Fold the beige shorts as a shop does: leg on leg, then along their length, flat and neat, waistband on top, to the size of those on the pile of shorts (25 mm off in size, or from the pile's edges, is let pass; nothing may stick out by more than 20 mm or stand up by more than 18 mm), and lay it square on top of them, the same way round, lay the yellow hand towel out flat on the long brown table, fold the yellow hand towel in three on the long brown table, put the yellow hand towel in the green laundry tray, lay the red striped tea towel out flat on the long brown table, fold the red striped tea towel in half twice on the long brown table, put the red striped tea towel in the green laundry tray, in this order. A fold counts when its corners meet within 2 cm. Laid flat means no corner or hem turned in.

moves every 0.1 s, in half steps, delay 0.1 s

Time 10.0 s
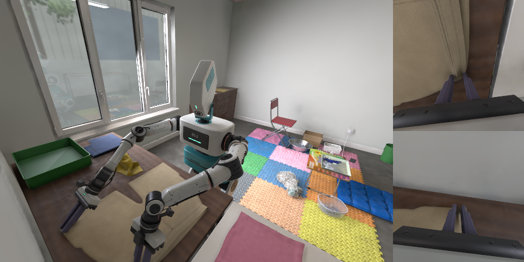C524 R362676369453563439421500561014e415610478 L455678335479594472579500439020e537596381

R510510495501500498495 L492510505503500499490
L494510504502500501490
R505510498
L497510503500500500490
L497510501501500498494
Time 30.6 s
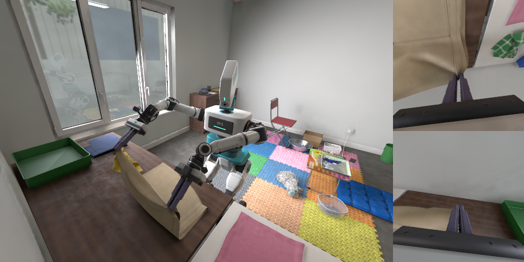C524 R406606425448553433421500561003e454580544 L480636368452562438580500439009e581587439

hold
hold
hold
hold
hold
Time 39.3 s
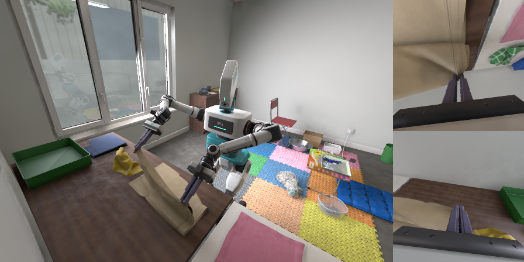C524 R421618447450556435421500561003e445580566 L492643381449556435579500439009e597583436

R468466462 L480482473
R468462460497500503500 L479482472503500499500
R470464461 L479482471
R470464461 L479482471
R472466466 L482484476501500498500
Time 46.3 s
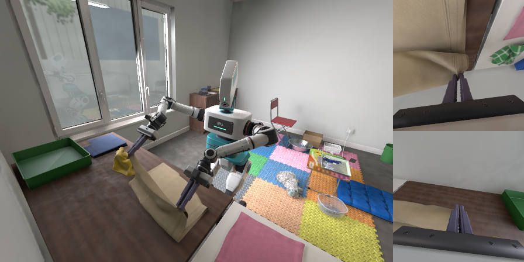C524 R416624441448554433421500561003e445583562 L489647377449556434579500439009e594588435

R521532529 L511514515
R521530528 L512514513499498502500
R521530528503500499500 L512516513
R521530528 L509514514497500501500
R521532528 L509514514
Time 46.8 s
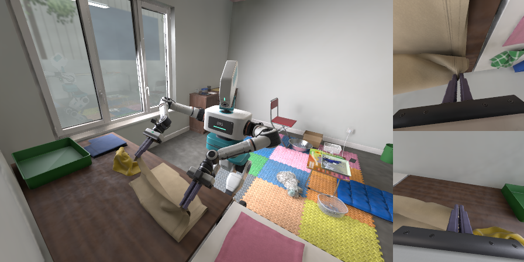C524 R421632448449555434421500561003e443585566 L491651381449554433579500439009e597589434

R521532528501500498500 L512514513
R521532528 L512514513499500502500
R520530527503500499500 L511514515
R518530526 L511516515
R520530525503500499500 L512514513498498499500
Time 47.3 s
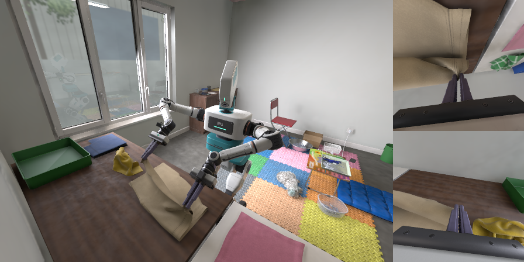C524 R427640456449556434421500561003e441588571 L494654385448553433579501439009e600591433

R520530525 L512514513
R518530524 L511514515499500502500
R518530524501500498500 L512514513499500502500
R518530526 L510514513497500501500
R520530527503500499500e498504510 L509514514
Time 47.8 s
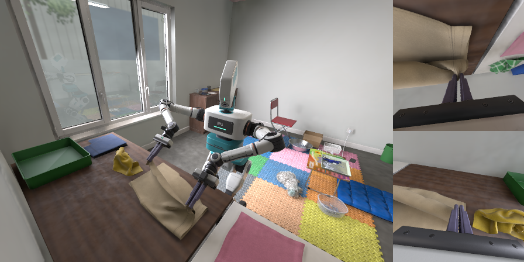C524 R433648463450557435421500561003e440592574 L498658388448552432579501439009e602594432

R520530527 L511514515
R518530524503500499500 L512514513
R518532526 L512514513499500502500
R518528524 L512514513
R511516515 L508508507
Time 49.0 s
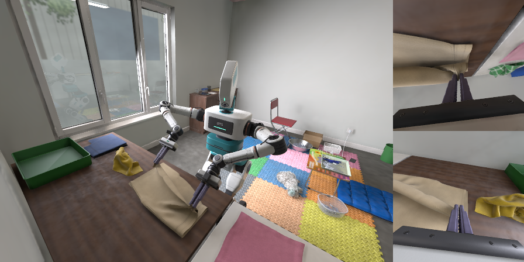C524 R439659472450559436421500561003e439596578 L501663394447550432579501439009e605597431

R509514516 L508506507e500498500
R514518520 L513508511e504498500
R513518522 L513506511498498499500
R513518522 L513508509
R513518522 L513508509
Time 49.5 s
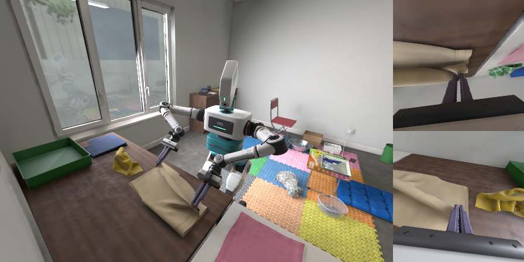C524 R442663476451558436421500561003e438598579 L504665396447550431579500439009e605597431

R509514516 L510506506
hold
hold
hold
R497498503502500501514 L504500495500500500510
R494498504502500501532 L504498495500500500526
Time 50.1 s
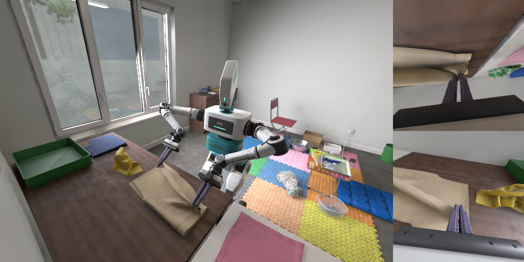C524 R444665478451558436421500561003e438600580 L505666398447550432579500439009e606597431

R493498506 L507498494500498500500
R493496506 L504498495
R496494505500500500500 L503496499
R496494505 L504492500
R496492505 L504492500
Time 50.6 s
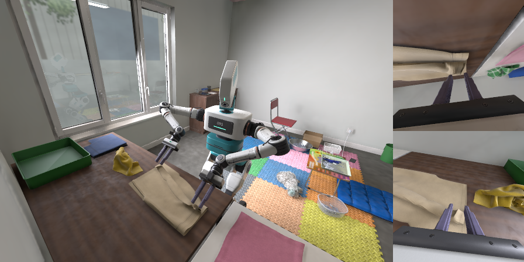C524 R442664480450559436421500561035e438599583 L507665397447550431579500439035e608597431

R495488507501500498505 L504488500503500499505
R498464506509500493500 L505464504510500491500
R501436503518500486505 L506434507518500486510
R506422502524500483500 L507418509524500483500
R506422502524500483505e519438496 L507418509524500482505
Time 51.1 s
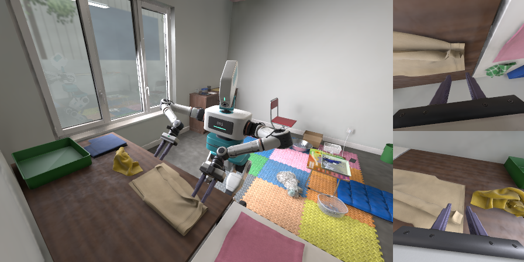C524 R442654481455568442421500561045e439594586 L508654397451560436579500439045e610589433

R505422504524500482500e519444490 L505420510525500480500
R505428504522500483500e516454487 L505426510524500482500
R506456502513500488500 L503456508515500489500
L503488503
hold
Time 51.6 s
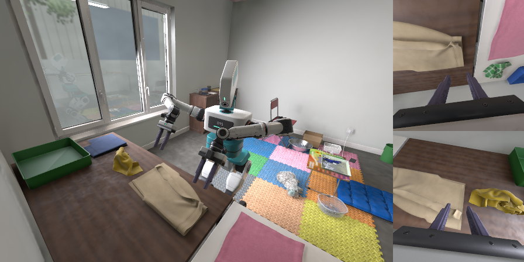C524 R443637482465582455421500561050e443581584 L509637400461577449579500439050e610575438

hold
B501500500
B508500500
B522500500
R499502497 B537500500
B549500500
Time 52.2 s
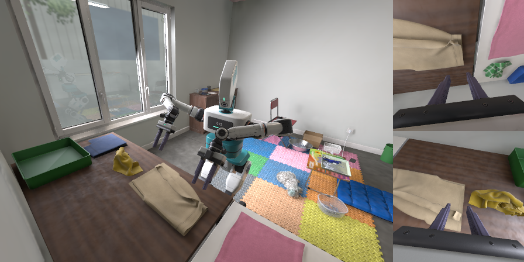C524 R441637479465582454421500561050e441581581 L507637397461576449579500439050e608575435

B555500500
B555500500
B550500500
B541500500
B528500500
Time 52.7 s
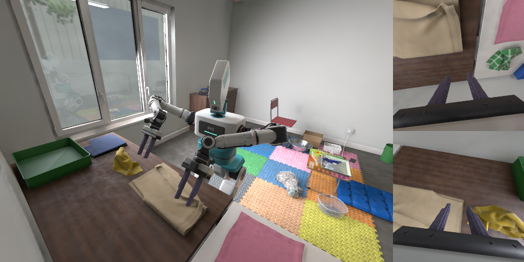C524 R423637456465582455421500561050e423581558 L489637374461577449579500439050e590575413

B512500500
hold
hold
hold
hold
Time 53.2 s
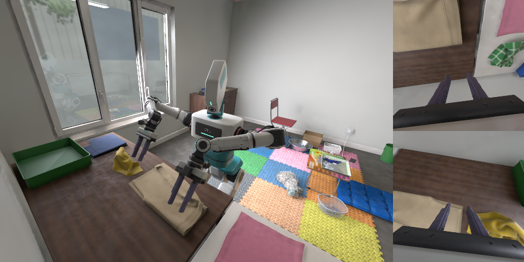C524 R419637451465582455421500561050e419581553 L485637368461576449579500439050e586575407

hold
R513512505507504492506 L493512529510504491506
R524524509517508485513 L485526561518508481513
R526530510520510482500 L481530572521510478500
R528530511518512481520 L482528570523510479520
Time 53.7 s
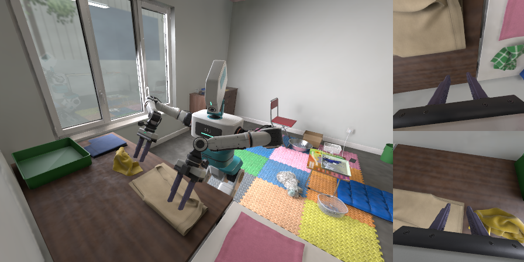C524 R421640452468586461423500563050e419580550 L484640375465582455577499437050e582575407

R528528511518512481500 L482530570523512479500
R528530511521510480506 L482530570521512478510
R528530511521510480500 L482530570521510478500
R528528511518510481507 L482530570523510479506
R528528511518510481500 L482530568522510481500
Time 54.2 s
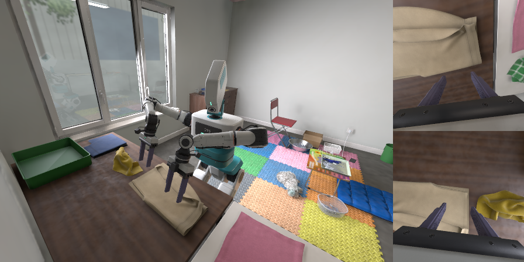C524 R429648455482596480430502571076e420580540 L478648394480595477570497429077e567576409

R528530511518510481507 L482530568521510480507
R528530511518510481500 L482528570521510478500e436518520
R525526512517510483500 L484526564521510480500e437518523
R514516508511506489500 L491516539513506488500
L497506514
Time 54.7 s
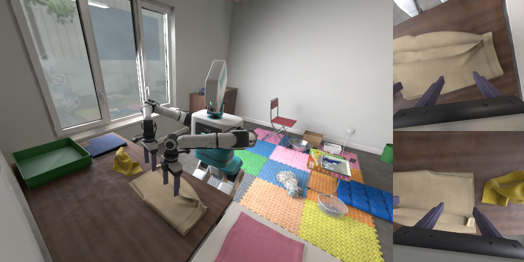C524 R437656458498600498438500578090e420582532 L474656413498600498563499422090e550582413

hold
hold
R510532508e500500500 L509532505
R520562516e495512502 L517562511
R521574519 L520574514
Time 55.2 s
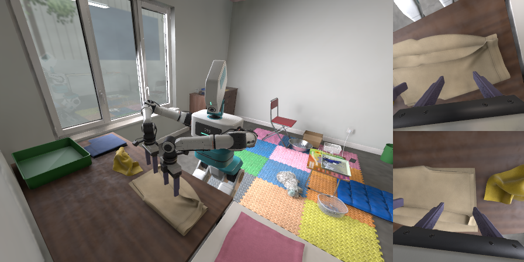C524 R439663460500600500438500579090e420584531 L475663416500600500562500422090e549585412

R521570519500500500500 L518570515
R515550512 L513550511
R507528505 L506528507
R501518503 L503520503
R502518505 L503518503
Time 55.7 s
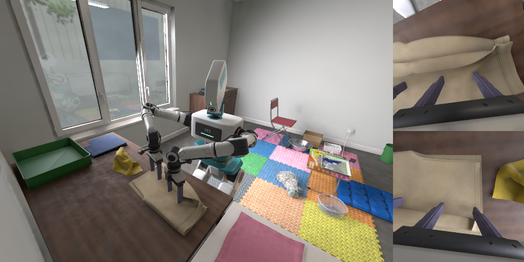C524 R442675462500600500438500579090e418588531 L478675418500600500562500422090e550589410

R507512509 L508510507
R511502515 L515502512
R515498517 L518500514
R515500517 L518500514
R514500518 L518500515
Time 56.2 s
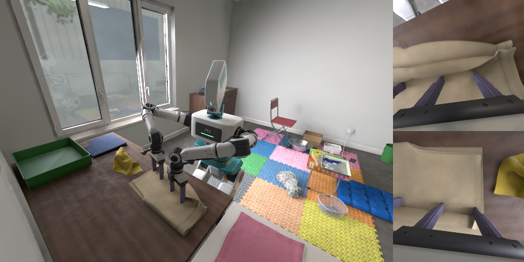C524 R445677466500600500438500579090e418589533 L481677421500600500562500422090e552589409

R514500518 L518500515
R514500518 L518500514
R513500516e502490507 L518500514
R513500516 L518500515
R515500517 L518500515
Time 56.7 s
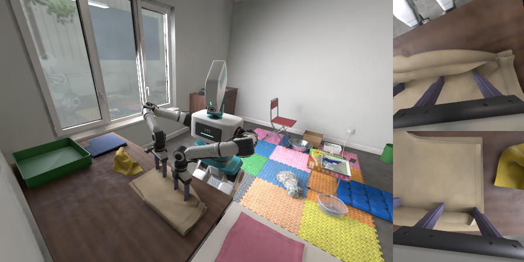C524 R449677470500600500438500579090e417588535 L486677425500600500562500422090e556587408

R514500518 L518500514
R514500518 L518500514e508488501
R515500517 L518500515
R513500516 L516500515
R509500510 L512500509
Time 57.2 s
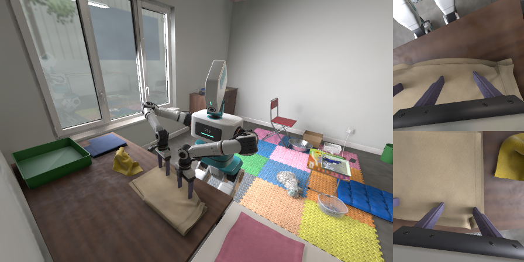C524 R453677475500600500438500579090e417588537 L491677429500600500562500422090e559585408

R503500503
hold
hold
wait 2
R505500508 L502492488
R510502519 L504484478
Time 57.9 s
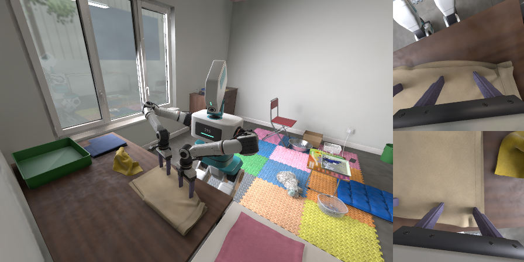C524 R454677476500600500438500579090e417588538 L492677430500600500562500422090e560585407

R513502522 L506480474
R513500522 L506482472
R510500519 L504488467
R507500516 L503496465
R505502515 L504502463
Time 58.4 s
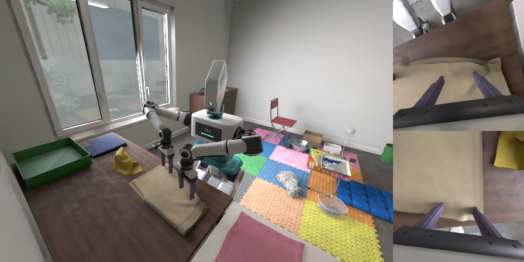C524 R457677481500600500438500579090e417588541 L493673423500600500562500422090e564584406

R506500513 L504502461
R508500514 L502500462
R507500516 L503500465
R505498515 L502510477
R504496512 L501520492
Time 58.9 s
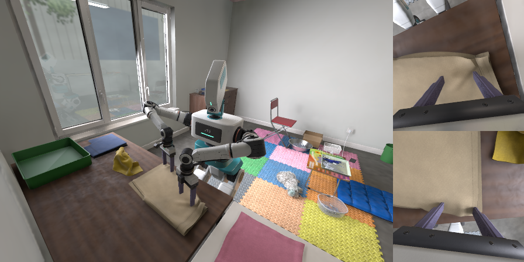C524 R458677485500600500438500579090e416588544 L494673412500600500562500422090e567586404

R503494510 L501524498
R503494510 L503522499
R500488506 L505512504
R496480500 L506504507e504492501
R494478498 L508502507
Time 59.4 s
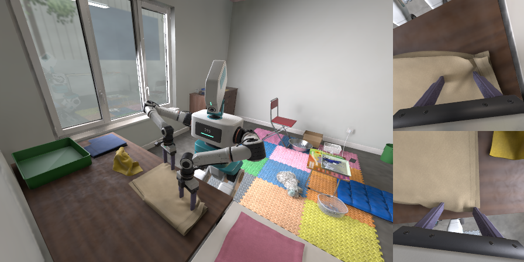C524 R459675488500600500438500579090e416588547 L495678411500600500562500422090e567589404

R494480498 L510502508
R493480497e503488508 L510502506
R493478497e506484507 L510502506
R494478498e504490506 L509502505
R494480498 L508502507
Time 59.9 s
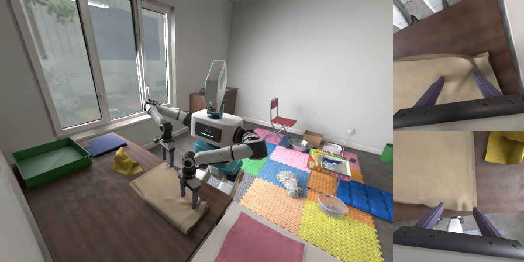C524 R457669487500600500438500579090e417585549 L497678413500600500562500421090e568587404

R496488499
hold
L502502501
hold
R500498500 L502498501
R500482500 L500476500
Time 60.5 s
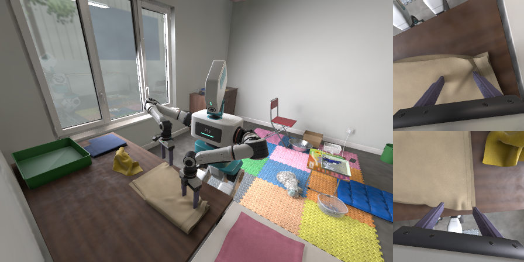C524 R457666487500600500438500579090e417584550 L498678414500600500562500422090e569587404

R501462498500498500477 L496452499500498500490
R501454492500486500500 L481432499500486500477
R501456485500474500460 L465424502500474500460
R501456485500468500460 L460422504500468500460e469462525
R501458485500470500469 L464426505500470500467e471464525
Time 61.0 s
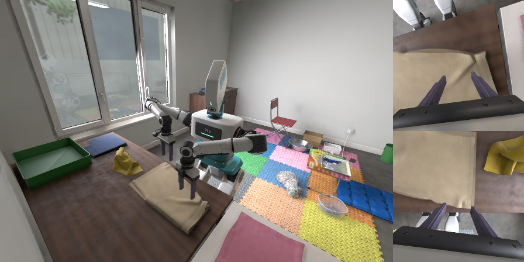C524 R457656485500600500428500570065e418582550 L493662414500600500572500431067e568582406

R502474490500482500500 L477454504500482500500e481480516
hold
hold
hold
hold
hold
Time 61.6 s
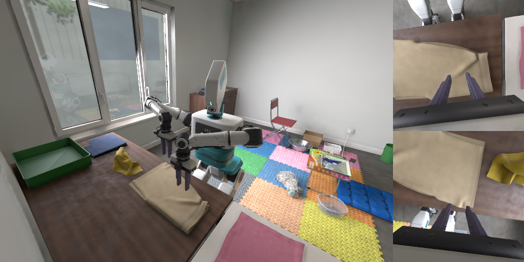C524 R457651483500600500421500561044e419580549 L489654415500600500579500439044e564577410

B500500496
B503500485
B506500470
R497502501 L496500500 B510500455
B512499443
R499500502 B514499435
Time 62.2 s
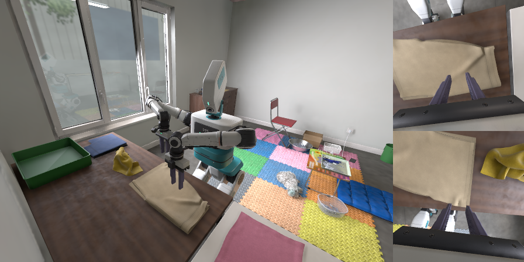C524 R453651489500600500426500568044e420580557 L479654418500600500574500433044e552577406

B515499432
B514499433
B513499439
B511500447
B509500459
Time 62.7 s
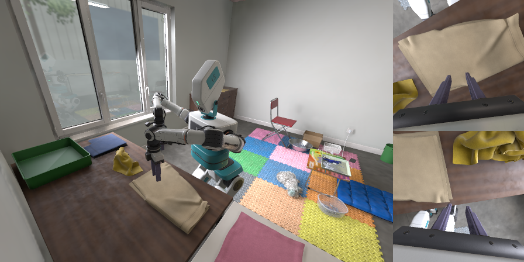C524 R442651508500600499445500584044e427580582 L449654433500600500555500416044e518577403

B506500474
B502500490
R501500498 L503500497
hold
L500500500
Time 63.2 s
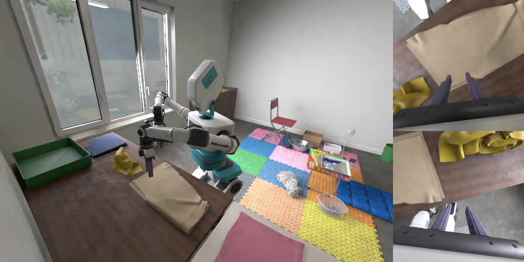C524 R439651515500600500453500588044e431580590 L441654439500600500547500412044e506577404

hold
hold
hold
R501502496500512500500 L496500500500484500500
R503504493500522500500 L493502502500468500500
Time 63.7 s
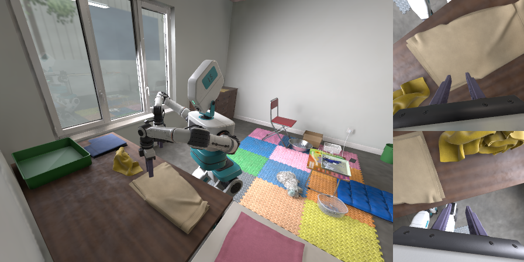C524 R439652515500600500456500590044e431580589 L440654439500600500552500414044e506577404

R505504491500526500500 L492502503500464500500
R505502491500526500500 L492502503500464500500
R505502491500526500500 L490502503500464500500
R504504491500526500500 L490502503500464500500
R504504489500526500500 L492502503500464500500
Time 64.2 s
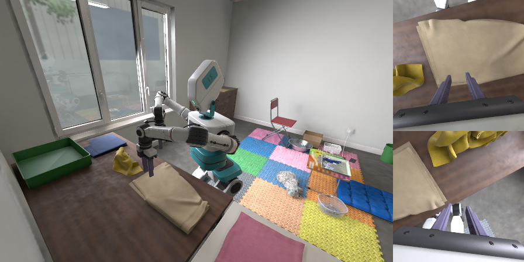C524 R441652512500600500477500597044e431578587 L438655440500600500576500435044e504576406

R504504489500526500500e502488490 L493500502500464500500e498490512
R505504491500526500500e504486491 L491500501499464502500
R505502491500526500500 L490502503499464502500
R504502491500526500500 L492504503500464500500
R504504491498526499500 L492502503502464501500
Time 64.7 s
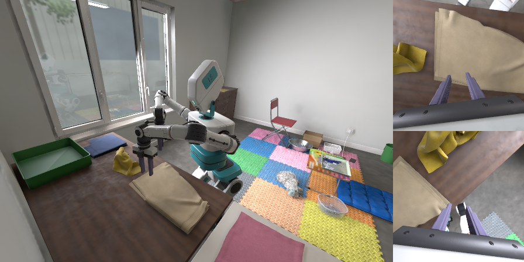C524 R442653509500600500505500600044e431575583 L436655440500600499595500468044e503574409

R505504491498526499500 L492500503502464501500
R505504491500526500500 L493502502500464500500
R504504491500526500500 L491502501500464500500
R504504491500526500500 L490502503500466500500
R505504491500526500500 L492502503500466500500
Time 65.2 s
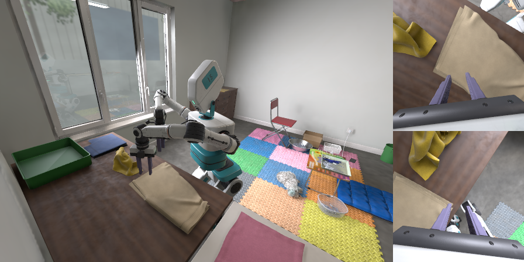C524 R443655507500600500528500596044e431574581 L434655441500600500600500499044e501574411

R505502491500526500500e504486489 L492502503500464500500e494490515
R505502491500526500500e504486489 L490500503500464500500
R505504491500526500500e502490488 L492500503500464500500
R504504491500526500500e502492490 L493502502500464500500
R504504491500526500500e504492491 L493502502500464500500
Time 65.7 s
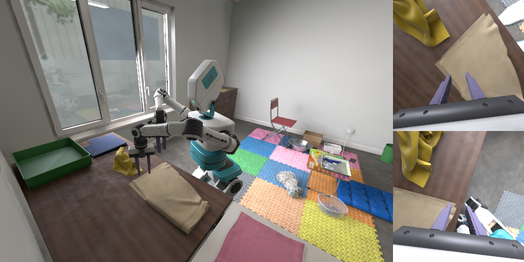C524 R444656505500600500551500586044e432571577 L431656442500600500594500533044e500572415

R504504491500526500500e504492491 L490502503499464502500
R504504491498526499500e504492491 L490502503499464502500
R505502491498526499500e502492490 L490502503500464500500
R505502491500524500500 L493502502500468500500
R504502495500514500500 L497502501500480500500
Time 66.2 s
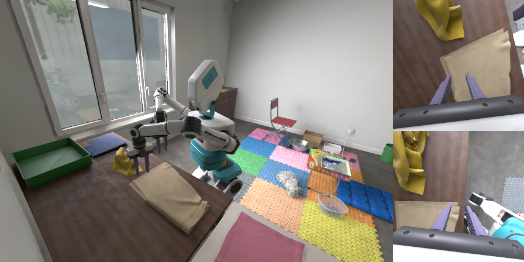C524 R446656502500600500571500571044e432569574 L429656443500600500577500563044e498571418

R501502498
hold
R500500500
R500500500500502500500 L498500499500498500500
R501504496500514500500 L497504501500484500500
R502508490500526500500 L494508504500470500500e495508502
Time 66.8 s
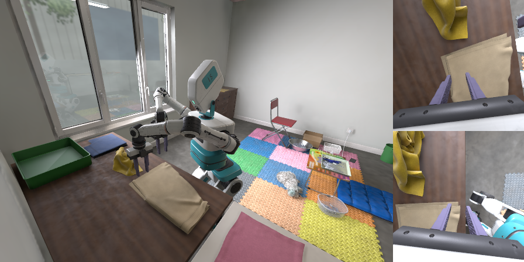C524 R446657502500600500574500567044e432569573 L429656443500600500573500568044e498571419

R502510488500530500500 L492510505500464500500e494514498
R502510488500530500500 L494510504500462500500
R502508488500530500500 L494510504500462500500
R502508490500530500500 L494510504500462500500
R502510488500530500500 L493510506500462500500
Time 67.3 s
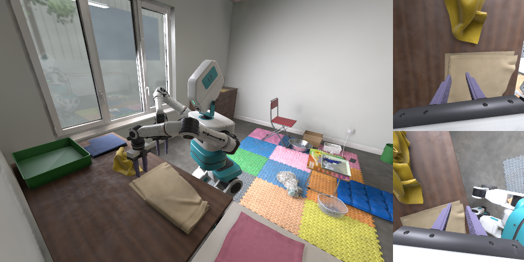C524 R447659499500600500589500545044e433567569 L427659444500600499547500588044e496573420

R502510488500530500500e506490483 L493510506500464500500e494512498
R502508488500530500500e508488484 L494510504500464500500e493514495
R502508488498530499500e506490485 L492508503502462501500
R502510490498530499500 L492508503500462500500
R502510490500528500500 L494510504500462500500e494506504
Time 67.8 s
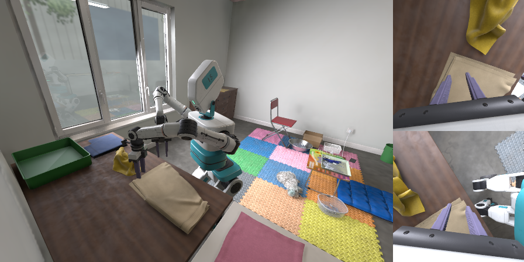C524 R447662496500600500599500517044e434565564 L425662445500600500512500599044e494575421

R502510488500528500500 L493510506499464502500e494514498
R502508488500530500500 L494510504499464502500
R502508488500530500500 L494510504500462500500
R502510488500530500500 L492510505500462500500
R502510488500530500500 L492510505500464500500e492510503
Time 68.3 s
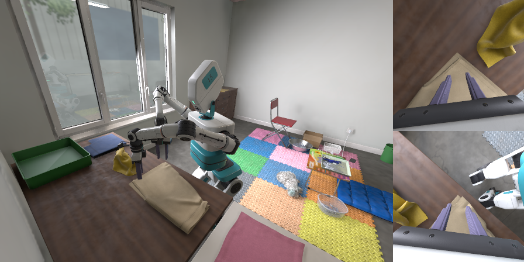C524 R448664493500600500599500488044e436563559 L423664446500600500476500597044e492577423

R502510490500530500500 L494508504500464500500e493514497
R502510488500530500500 L494508504500462500500
R502508488500530500500 L494510504500462500500
R502508490499530502500 L493510506500462500500
R502510490499530502500 L494510504500462500500
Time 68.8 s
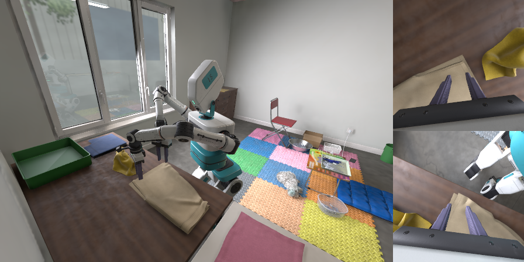C524 R448667489500600500592500460044e437562553 L421667448500600500443500582044e490579424

R504510489500528500500 L494510504500464500500e494514500
R502508488498526499500 L494508504500466500500
R500504494500518500500 L495504502500478500500
R501500498500506500500
R500500500
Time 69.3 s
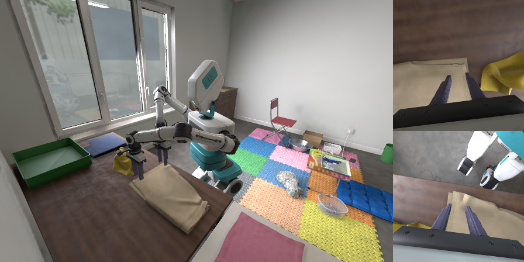C524 R449669487500600500579500439044e439561549 L420669449500600500421500561044e488581425

hold
R500502500 L500502500
R503514499 L499514497
R504526500 L500526496
R504532500 L498532495
R504530501e501504481 L497530497
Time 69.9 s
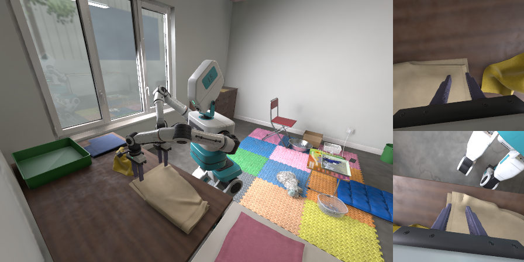C524 R449672487500600500579500439044e438562547 L420672448501600500421501561044e487583425

R502522501 L499522497
R501512498 L501512498
R500508500 L500508500
R500508500 L500508500
R500508500 L500510500
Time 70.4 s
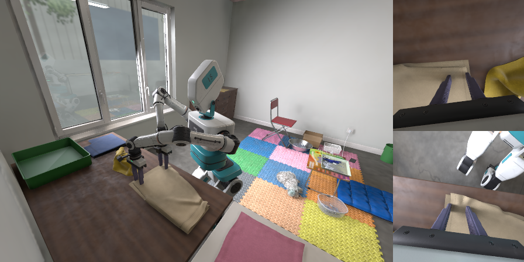C524 R450677487500600500579500439044e438563544 L419677448500600500421500561044e486585425

R500510500500500500494 L500510500500500500494e500510494
R503510499 L503508499e502510490
R503508497500500500490 L503508497500500500490
R503510497 L506508496
R505510498501500498492 L506508496501500498492
